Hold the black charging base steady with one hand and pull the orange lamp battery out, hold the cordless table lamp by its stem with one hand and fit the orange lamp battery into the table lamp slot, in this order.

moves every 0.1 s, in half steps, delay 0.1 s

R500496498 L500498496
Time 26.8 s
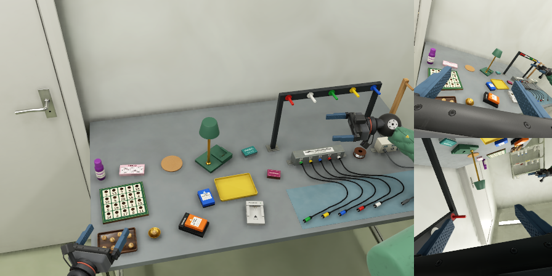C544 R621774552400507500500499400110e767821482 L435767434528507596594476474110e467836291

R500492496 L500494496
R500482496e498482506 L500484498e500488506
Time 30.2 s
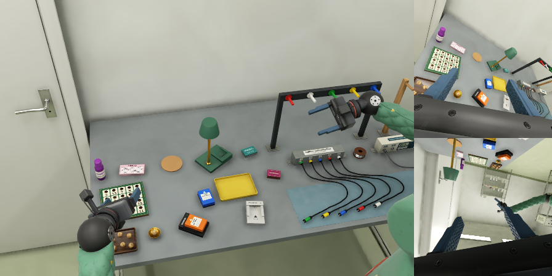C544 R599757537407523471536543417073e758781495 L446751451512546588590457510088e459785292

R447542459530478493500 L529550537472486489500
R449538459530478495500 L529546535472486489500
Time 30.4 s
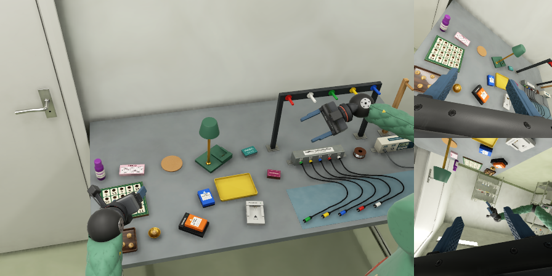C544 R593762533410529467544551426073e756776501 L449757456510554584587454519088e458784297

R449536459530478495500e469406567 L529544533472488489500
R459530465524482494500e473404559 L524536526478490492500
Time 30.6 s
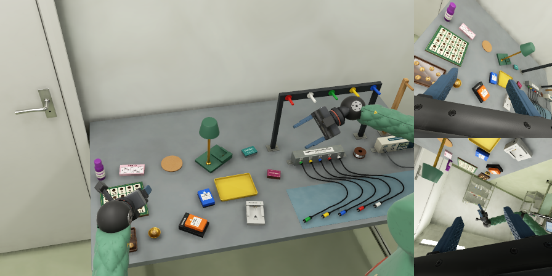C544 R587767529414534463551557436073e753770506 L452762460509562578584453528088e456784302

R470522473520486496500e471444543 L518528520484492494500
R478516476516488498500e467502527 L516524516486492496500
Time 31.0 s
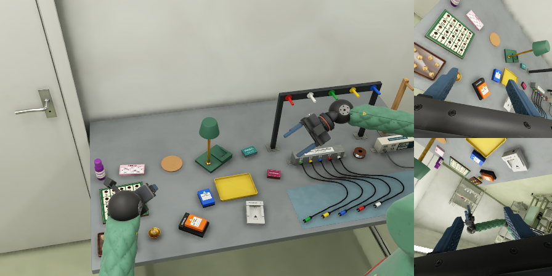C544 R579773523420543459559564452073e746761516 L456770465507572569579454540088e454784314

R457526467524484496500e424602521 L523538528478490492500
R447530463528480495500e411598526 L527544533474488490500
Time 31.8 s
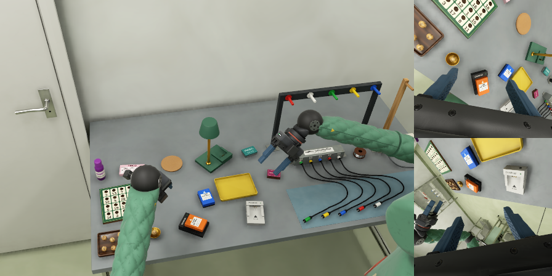C544 R558786509436565459572569498073e716785525 L467789479509591540564464568088e455784338

R441522457532478495500 L532552527470486489500
R439520455532478495500 L532552527470486489500
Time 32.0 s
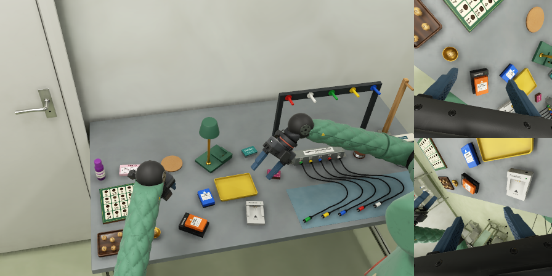C544 R550789504442572462573567515073e701791529 L472796483512595528557470576088e457785349

R441518457530478495500 L530552523472488489500
R439518455532476495500 L530556519472486489500
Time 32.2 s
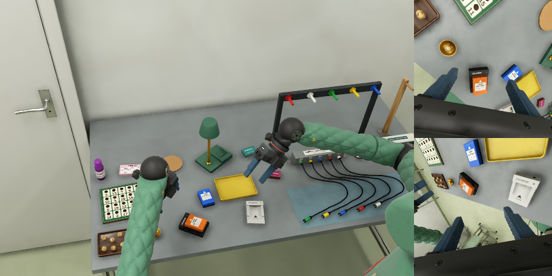C544 R545791501445576464573564525073e696792530 L474801485514597521554475580088e458786352

R441516457532476495500 L526554512472486489500
R441516459532478495500 L522548506472486489500e511492550
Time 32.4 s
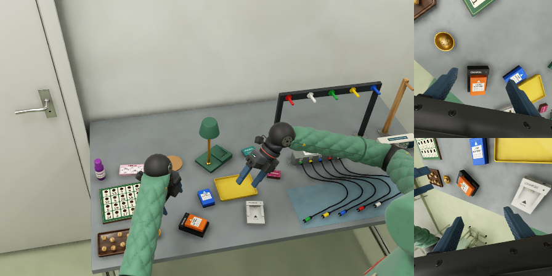C544 R537794496451582470571557542073e679794532 L477808488517598510548483586088e461787361

R439516457532478495500 L518540500470486489500e499470544
R439516457532476495500 L512528494474488492500e493460536
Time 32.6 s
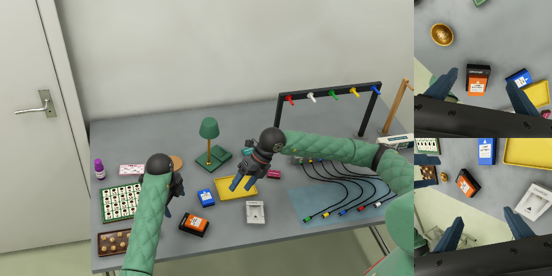C544 R532795493454585474569552551073e674795533 L479812488520598502544489589088e461787363

R441518459532476493500 L508518492478490492500e493460532
R441520459530478493500 L504506494484492494500e496468524
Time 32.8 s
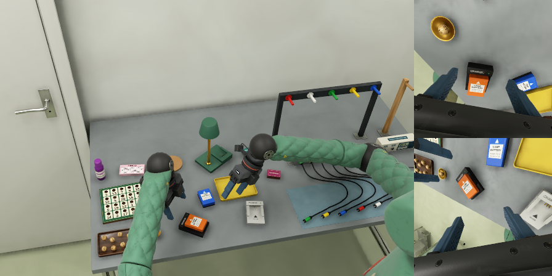C544 R526798488458589480564544562073e663795533 L480816488523597494540496592088e460782366

R441522459530478495500 L502498496
R443526461532476497500
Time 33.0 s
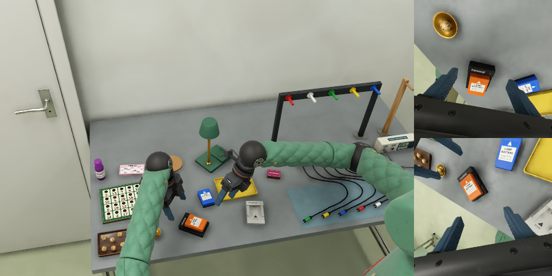C544 R519800484462592487560535571073e653794533 L480816488525596490537500593088e459778368

R445530463532476495500
R453530469530478495500
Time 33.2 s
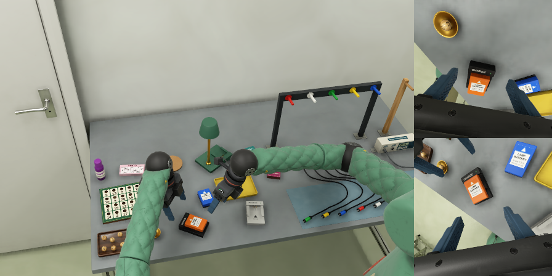C544 R512804480465594496552523582073e639793532 L480816488525596490537500593088e459778368

R464530477530478495500
R480526488528478495500
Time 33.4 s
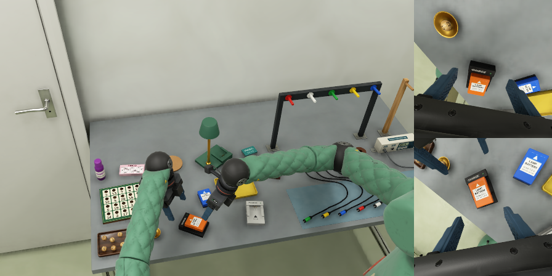C544 R508808477467594504546512588073e632791531 L480816487525596490537500593088e459778368

R490518494526482496500
R498510500518488498500
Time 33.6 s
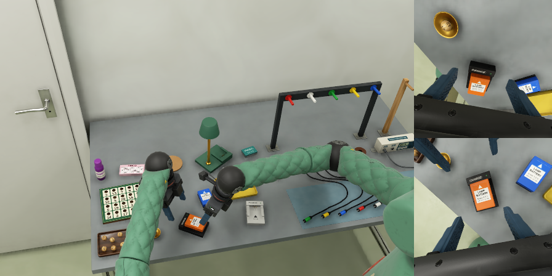C544 R506810477468594509541505591073e631791531 L480816487525596490537500593088e459778368

hold
hold
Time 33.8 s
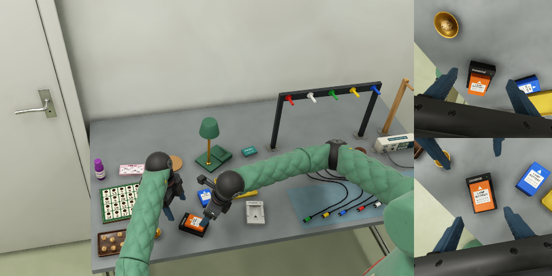C544 R506811477468594513538500593073e629789531 L480816487525596490537500593088e459778368

R502498498500500500500
hold
hold
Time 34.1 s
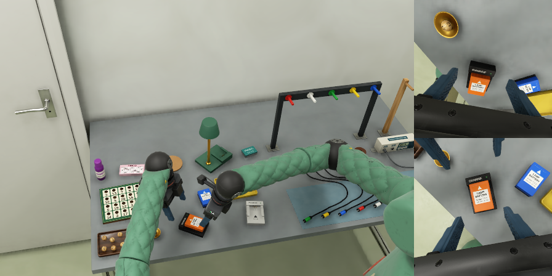C544 R506811477468594513537500593073e629789531 L480816487525596490537500593088e459778368

R500496498 L502496498
R502494496 L502494498
L502494498
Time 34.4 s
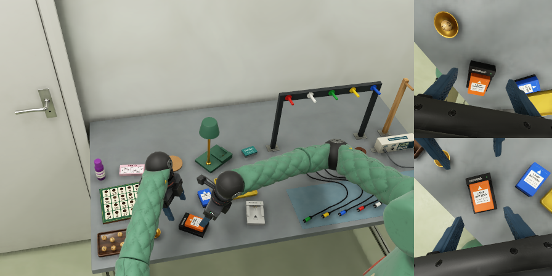C544 R506811477468594513538500593073e629789531 L480816487525596490537500593088e459778368

hold
hold
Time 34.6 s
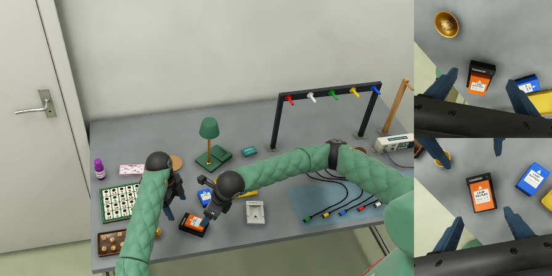C544 R506811477468594513538500593073e629789531 L480816487525596490537500593088e459778368

R496514502e498514492 L510514496
R492530504e498522488 L518530492
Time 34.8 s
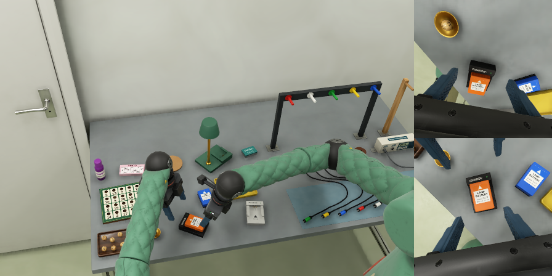C544 R506812477468594513538500593073e629790531 L481817487525596490537500593088e459778367

R488546504 L522542490
R484548506 L520544490
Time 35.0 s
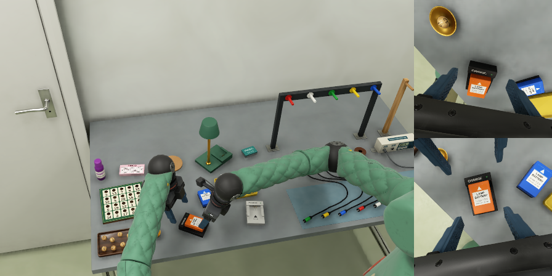C544 R505817478468594513538500593073e629792530 L483821486525596490537500593088e459781366

R486550506 L518546492
R488542504 L516542492
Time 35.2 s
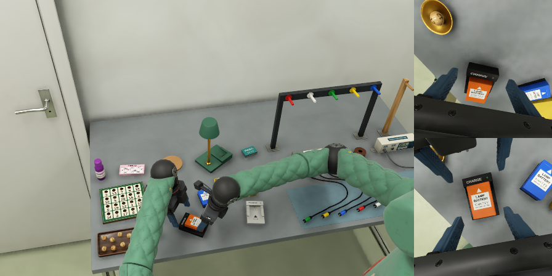C544 R503821478468594513538500593073e629793530 L484825486525596490537500593088e460782366

R490530502 L512534494
R492520502 L508522496
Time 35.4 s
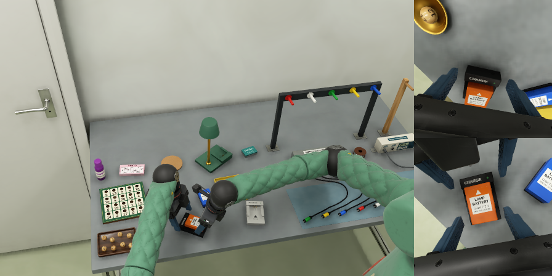C544 R502825479468594513538500593073e629794529 L486830485525596490537500593088e460784365

L504508498
R502502500
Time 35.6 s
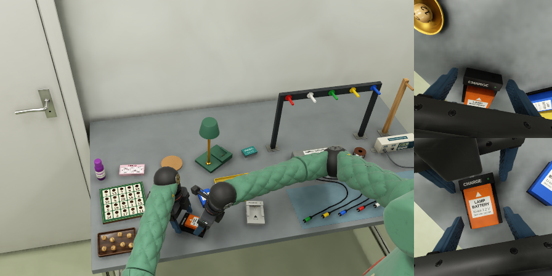C544 R501828479468594513538500593073e629795528 L486832485526596490537500593088e461786365

hold
R502498498500500500460 L502498498500500500460
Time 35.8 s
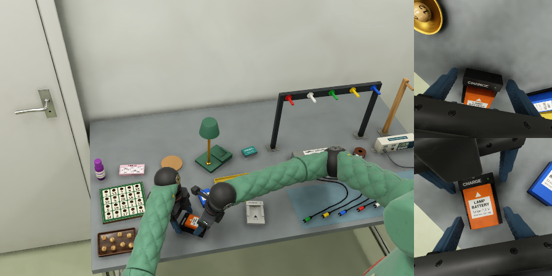C544 R501828479468594513538500593073e629795528 L486832485525596490537500593088e461786365

R500496498500500500460 L502498500500500500460
R500496498500500500460 L502498500500500500460
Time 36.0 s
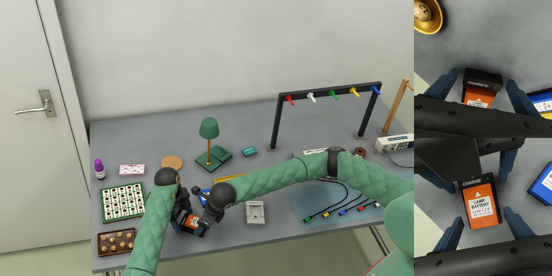C544 R501828479468594513538500593063e629795528 L487832485526596490537500593078e461786365

R502498498500500500460 L500496498500500500460
R502498498500500500490 L502496498500500500490
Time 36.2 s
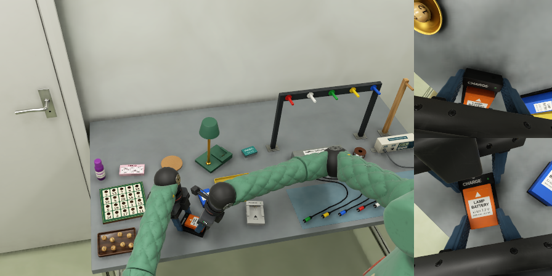C544 R501828479468594513538500593048e629795528 L486832485526596490537500593065e461786365

R502498498500500500490 L502496498500500500490
R502498498500500500490 L502496500500500500490
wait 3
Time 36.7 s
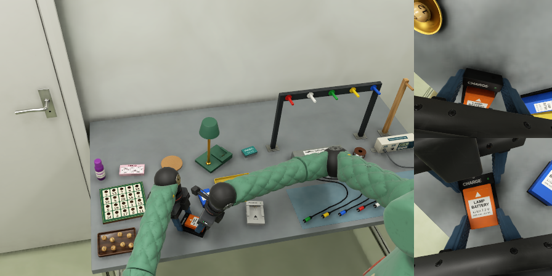C544 R501828479468594513538500593048e629795528 L487832485526596490538500593065e461786365

hold
R510496494
R518496490
R530496487e514510498
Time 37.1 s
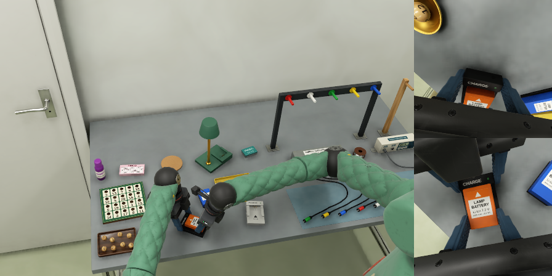C544 R502828479468594513538500592048e630796528 L487832485526596490538500593065e461786365

R538496483e520512498
R542496481
